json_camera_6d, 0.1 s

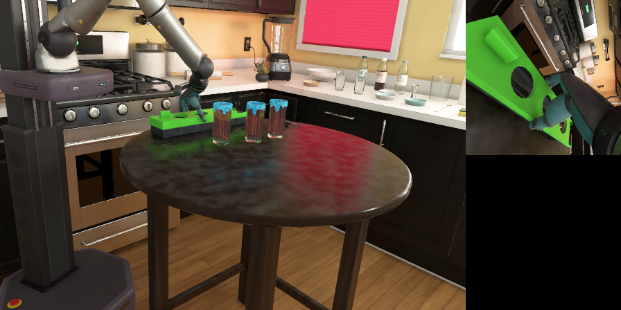R -145 -149 1464, 22 80 57, -69 -29 67, 84, tips 15 -4 125, 24 96 125, 6 96 125, -10 43 56, -22 42 51. Base. Camera 1308, 6 -94 -33
{"arm": {"position": [-0.145, -0.149, 1.464], "rotation": [-0.693, 0.533, -0.486, -0.688, -0.287, 0.666], "gripper": 0.084, "thumb": [0.015, -0.004, 0.125], "index": [0.024, 0.096, 0.125], "middle": [0.006, 0.096, 0.125], "ring": [-0.010, 0.043, 0.056], "little": [-0.022, 0.042, 0.051]}, "base": [0.000, 0.000, 0.000]}

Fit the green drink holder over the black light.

{"arm": {"position": [-0.145, -0.144, 1.465], "rotation": [-0.693, 0.533, -0.485, -0.688, -0.286, 0.667], "gripper": 0.070, "thumb": [0.016, 0.026, 0.126], "index": [0.024, 0.082, 0.127], "middle": [0.006, 0.079, 0.124], "ring": [-0.011, 0.043, 0.056], "little": [-0.022, 0.042, 0.051]}, "base": [0.000, 0.000, 0.000]}
